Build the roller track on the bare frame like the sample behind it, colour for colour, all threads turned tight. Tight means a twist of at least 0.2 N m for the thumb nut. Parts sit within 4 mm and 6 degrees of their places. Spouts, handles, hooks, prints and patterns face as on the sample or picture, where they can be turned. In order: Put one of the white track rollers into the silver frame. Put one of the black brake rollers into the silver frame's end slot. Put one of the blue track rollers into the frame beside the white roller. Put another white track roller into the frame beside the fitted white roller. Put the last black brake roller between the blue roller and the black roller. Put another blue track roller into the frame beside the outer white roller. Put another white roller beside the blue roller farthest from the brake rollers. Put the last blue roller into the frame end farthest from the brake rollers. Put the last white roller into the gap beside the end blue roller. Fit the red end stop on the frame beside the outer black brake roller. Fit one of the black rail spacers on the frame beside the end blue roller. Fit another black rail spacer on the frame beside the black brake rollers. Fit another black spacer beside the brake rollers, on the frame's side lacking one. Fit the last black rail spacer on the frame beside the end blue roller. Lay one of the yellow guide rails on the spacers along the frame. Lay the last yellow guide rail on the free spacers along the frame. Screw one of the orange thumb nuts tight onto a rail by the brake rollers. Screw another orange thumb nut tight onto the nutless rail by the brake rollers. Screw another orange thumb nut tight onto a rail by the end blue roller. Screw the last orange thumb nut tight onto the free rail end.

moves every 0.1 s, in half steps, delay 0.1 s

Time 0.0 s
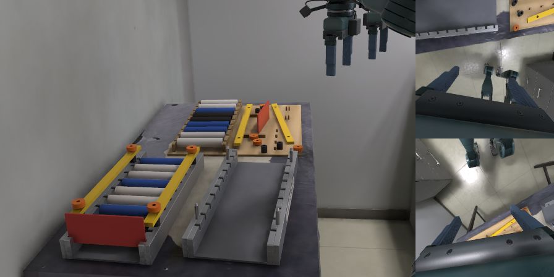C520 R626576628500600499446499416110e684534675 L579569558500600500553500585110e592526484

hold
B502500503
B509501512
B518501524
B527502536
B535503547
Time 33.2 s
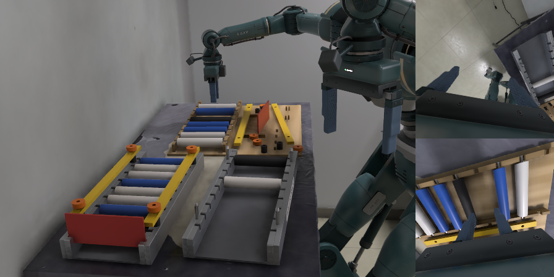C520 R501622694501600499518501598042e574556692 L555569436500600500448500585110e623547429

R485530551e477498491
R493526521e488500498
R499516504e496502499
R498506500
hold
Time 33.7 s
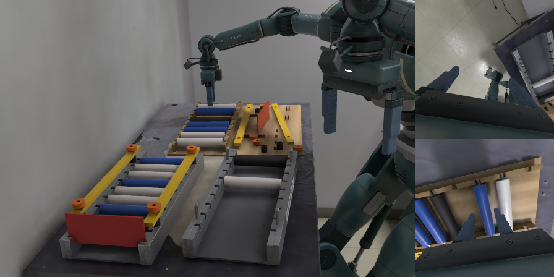C520 R498628703500600500517500599042e570556691 L555569436500600500448500585110e623547429

R500502500
hold
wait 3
R502508500
R506520497
R508536497500502500500
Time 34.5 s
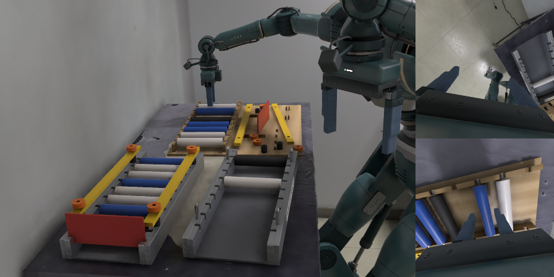C520 R498629703500600500517500599042e570557691 L555569436500600500448500585110e623547429

R508544499
R504540499
R502528500
R500514500
hold
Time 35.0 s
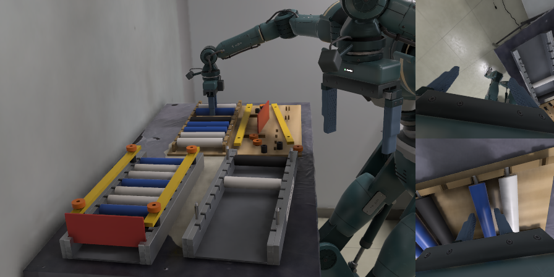C520 R500638702501600500518500598042e569558690 L555569436500600500448500585110e623547429

hold
hold
R500500500500500500482
hold
hold
hold
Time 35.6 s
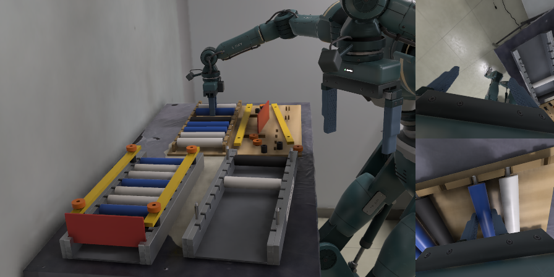C520 R500639702500600500518500598028e569558690 L555569436500600500448500585110e623547429

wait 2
R500492500500500500493
R500480500500500500504
R501458496
R501432490
R504420469
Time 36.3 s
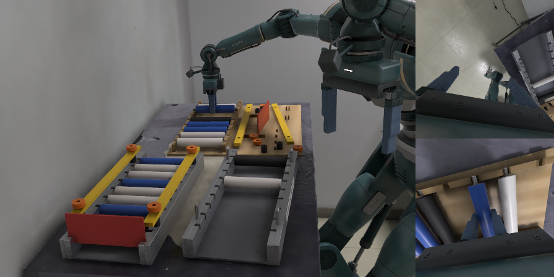C520 R500630701500600500518500598028e572557691 L555569436500600500448500585110e623547429

R509424438
R513442409500502500500
R515460395
R517476389498502498500
R518486384
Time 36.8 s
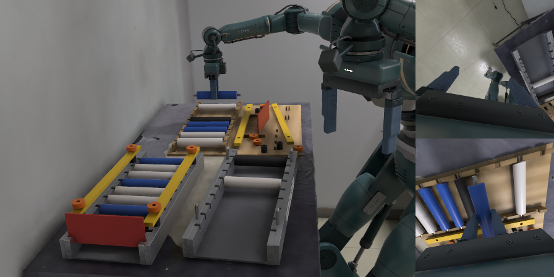C520 R503617682500600500519500598028e577555693 L555569436500600500448500585110e623547429

R518494382498502500500
R518498382
R518500384e466492489 Le500500502
R518500384500502498500
R516498385
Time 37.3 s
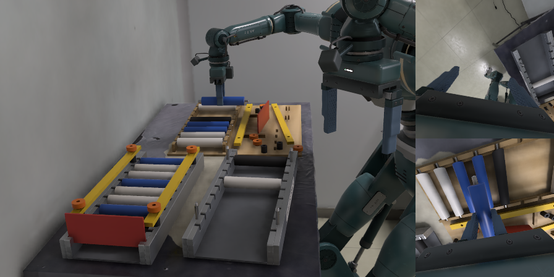C520 R508616652500600500520500598028e570554691 L555569436500600500448500585110e623547429

R518500386
R518500386498502500500
R518500384
R516500385498502500500e428490450
R516500387e427484442
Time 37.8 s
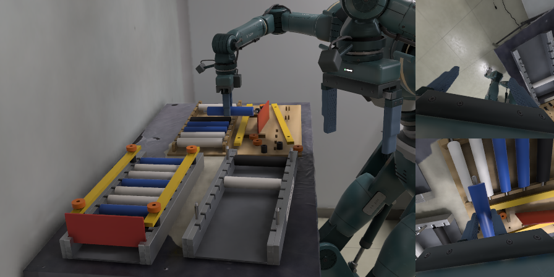C520 R512616622500600500522500598028e553553681 L555569436500600500448500585110e623547429

R518498386500502500500
R518498386
R516498385498502500500
R516500385
R518502384498502500500
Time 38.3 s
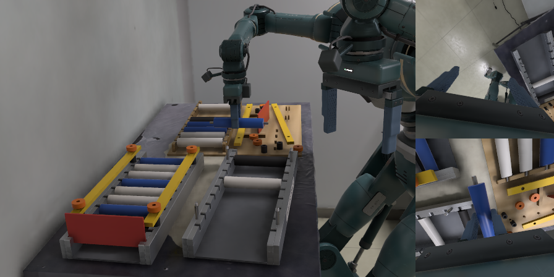C520 R517616592501600500523500597028e535551661 L555569436500600500448500585110e623547429

R518504384500502500500
R518510386e454498391
R517516389
R514528399498502500500
R512542413
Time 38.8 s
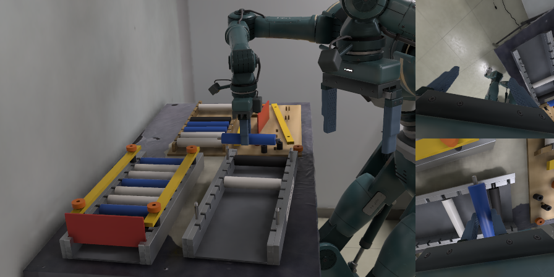C520 R521618562501600500524500597028e524552633 L555569436500600500448500585110e623547429

R508546440
R504538471
R501526494
hold
R500504500
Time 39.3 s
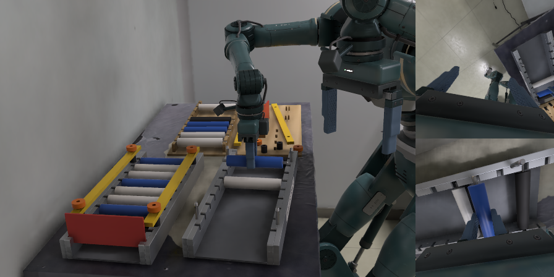C520 R523628551501600499525500597028e523557625 L555569436500600500448500585110e623547429

hold
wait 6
R500502502
R500506502
R500510500
R500510500
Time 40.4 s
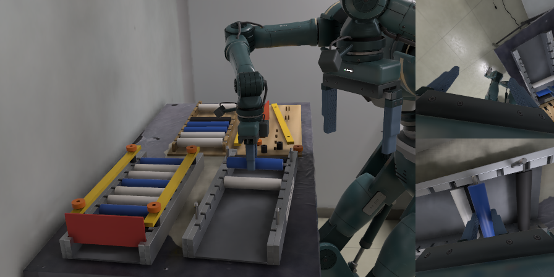C520 R523629551501600499525501597028e523558625 L555569436500600500448500585110e623547429

R502510500
R502510500
R500510500
R500510500
R500510500
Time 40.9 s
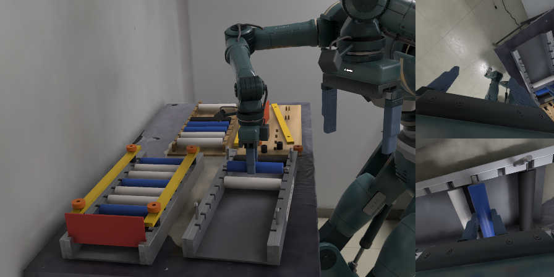C520 R523631551501600499525500597028e523559625 L555569436500600500448500585110e623547429

R500510500
R500510500
R500510500
R500510500
R500510500
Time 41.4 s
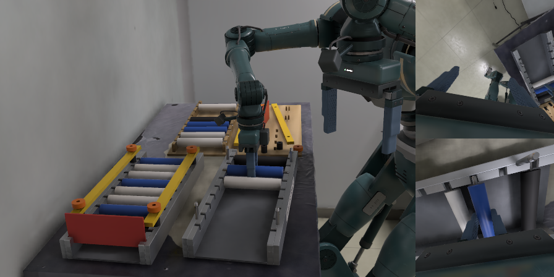C520 R523634551501600499525501597028e523561624 L555569436500600500448500585110e623547429

R500510500
R500510500
R500508500
hold
R500502500500500500510
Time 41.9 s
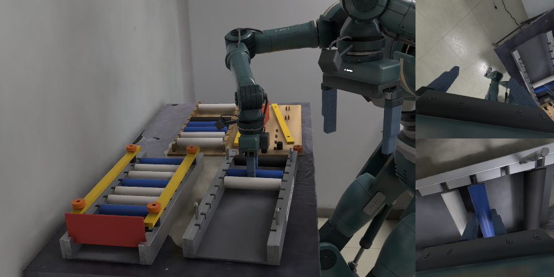C520 R523637551501600499525500597028e523562624 L555569436500600500448500585110e623547429

R500502500500500500508
hold
hold
hold
hold
R500486500
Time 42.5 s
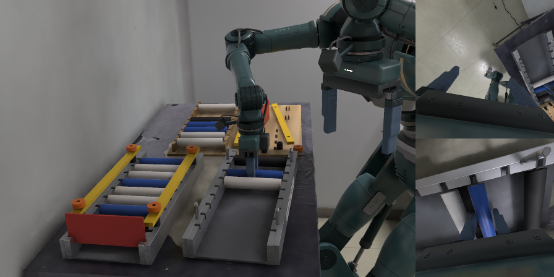C520 R523637551501600499525500597036e523562624 L555569436500600500448500585110e623547429

R500472502
R497448510
R496434527500500500505
R492436558
R488454589502498500500e516464587
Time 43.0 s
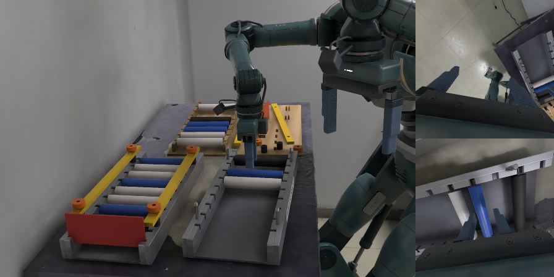C520 R522624557501600499525501597041e523555632 L555569436500600500448500585110e623547429

R485472607
R485482611
R485490611500498500500
R485496611
R486500613
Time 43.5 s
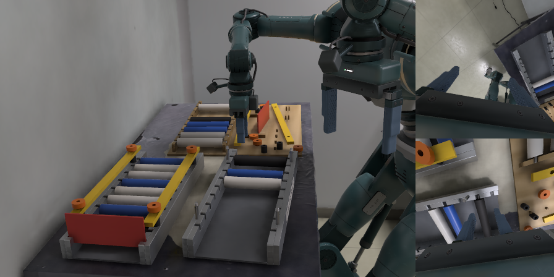C520 R518619589500600499523501597041e533552659 L555569436500600500448500585110e623547429

R484500613
R484500613502498500500
R485500611
R485500611500498500500e574496564
R484500613500498500500
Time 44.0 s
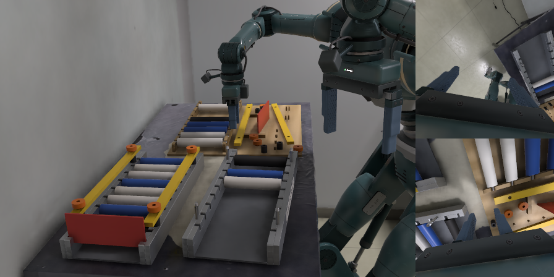C520 R514619615500600499522501598041e552553680 L555569436500600500448500585110e623547429

R484500613
R485500611502498500500
R485500611
R483500611
R484502613500498500500
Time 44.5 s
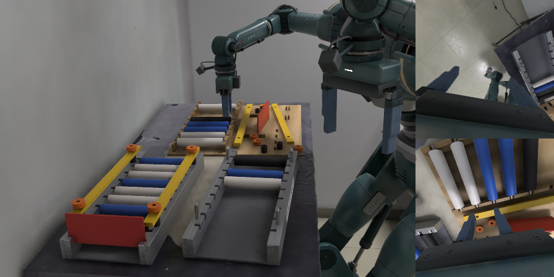C520 R510619645500600499521501598041e569555690 L555569436500600500448500585110e623547429

R484502613
R484500613502498500500
R483500611
R485500611502498500500
R486500613
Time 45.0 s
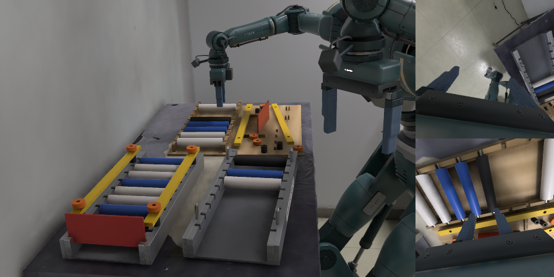C520 R506619675501600500519500598041e578556693 L555569436500600500448500585110e623547429

R484502613500498502500
R483504611
R483508611502498500500
R485512609502498500500
R486522599e466498491
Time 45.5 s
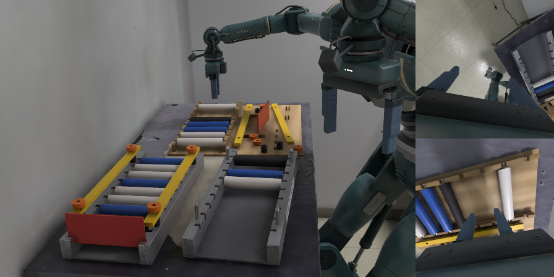C520 R502621704500600499518501598041e575556693 L555569436500600500448500585110e623547429

R487530583502498502500e462500487
R491530550e470502490
R495526521e483504494
R497516505e492504497
Re496500501
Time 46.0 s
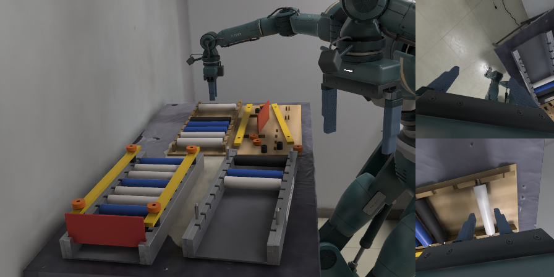C520 R500628716500600500517500599041e569557690 L555569436500600500448500585110e623547429

R500502500
hold
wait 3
R504510499
R508520497
R510536497500502498500
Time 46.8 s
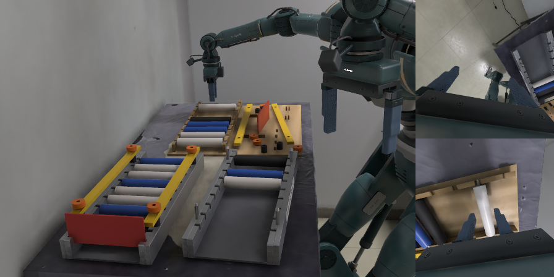C520 R501629716499600500517500599041e570557690 L555569436500600500448500585110e623547429

R508546499
R504542499
R502528500
R500512498
hold
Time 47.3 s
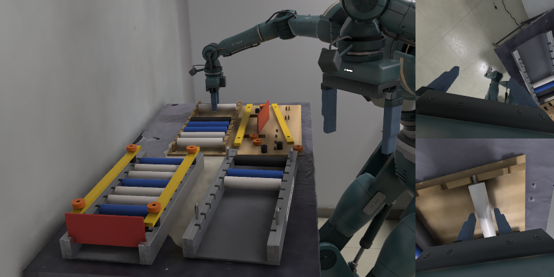C520 R502638716500600500518500598041e568559690 L555569436500600500448500585110e623547429

R498500500
hold
R500500500
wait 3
R502500500
hold
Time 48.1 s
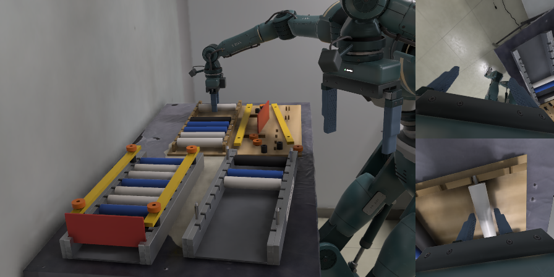C520 R502638715500600500518500598041e568559690 L555569436500600500448500585110e623547429

hold
hold
R500500500498500500482
hold
R500500500500500500500
hold
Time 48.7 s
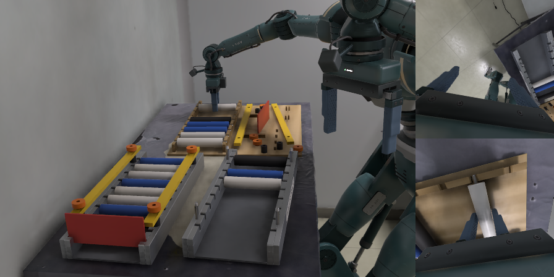C520 R502638716500600499518501598029e568559690 L555569436500600500448500585110e623547429

hold
R500500500500500500493
R500494500
R500482500500500500504
R500458498
R501432492
